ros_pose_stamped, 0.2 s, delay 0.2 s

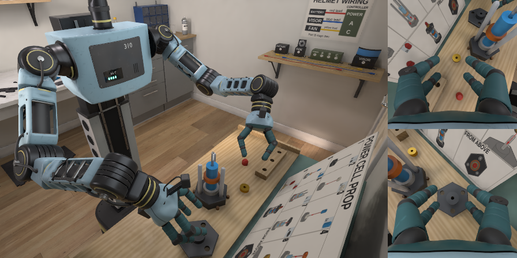R 616 -191 93, 45 48 -75, 73 -68 0, 52, tips 19 -34 131, 19 34 131, -19 34 131, -19 -34 131. L 625 91 115, 29 -63 -72, -91 -42 1, 45, tips 19 31 131, 19 -30 131, -19 -31 131, -19 31 131. Base. Camera 814 -416 553, -54 63 -56, 76 65 -1
right_pose: {position: {x: 0.6163, y: -0.1911, z: 0.0929}, orientation: {x: -0.859, y: -0.373, z: -0.323, w: 0.138}}
right_gripper: {position: 0.0522}
right_thumb: {thumb_x: 0.0186, thumb_y: -0.0343, thumb_z: 0.1307}
right_index: {index_x: 0.0186, index_y: 0.0340, index_z: 0.1311}
right_middle: {middle_x: -0.0186, middle_y: 0.0337, middle_z: 0.1312}
right_ring: {ring_x: -0.0186, ring_y: -0.0342, ring_z: 0.1311}
left_pose: {position: {x: 0.6249, y: 0.0908, z: 0.1150}, orientation: {x: 0.782, y: -0.498, z: 0.315, w: 0.205}}
left_gripper: {position: 0.0453}
left_thumb: {thumb_x: 0.0186, thumb_y: 0.0310, thumb_z: 0.1311}
left_index: {index_x: 0.0186, index_y: -0.0305, index_z: 0.1311}
left_middle: {middle_x: -0.0186, middle_y: -0.0310, middle_z: 0.1309}
left_ring: {ring_x: -0.0186, ring_y: 0.0305, ring_z: 0.1312}
base: {forward: 0.0000, left: 0.0000, turn_left: 0.000}

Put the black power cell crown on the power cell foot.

right_pose: {position: {x: 0.6191, y: -0.1886, z: 0.0859}, orientation: {x: -0.859, y: -0.372, z: -0.323, w: 0.138}}
right_gripper: {position: 0.0490}
right_thumb: {thumb_x: 0.0186, thumb_y: -0.0323, thumb_z: 0.1307}
right_index: {index_x: 0.0186, index_y: 0.0310, index_z: 0.1311}
right_middle: {middle_x: -0.0186, middle_y: 0.0297, middle_z: 0.1312}
right_ring: {ring_x: -0.0186, ring_y: -0.0312, ring_z: 0.1311}
left_pose: {position: {x: 0.6252, y: 0.0897, z: 0.1141}, orientation: {x: 0.782, y: -0.497, z: 0.315, w: 0.204}}
left_gripper: {position: 0.0450}
left_index: {index_x: 0.0186, index_y: -0.0306, index_z: 0.1310}
left_middle: {middle_x: -0.0186, middle_y: -0.0311, middle_z: 0.1309}
left_ring: {ring_x: -0.0186, ring_y: 0.0312, ring_z: 0.1311}
base: {forward: -0.0001, left: 0.0001, turn_left: 0.000}
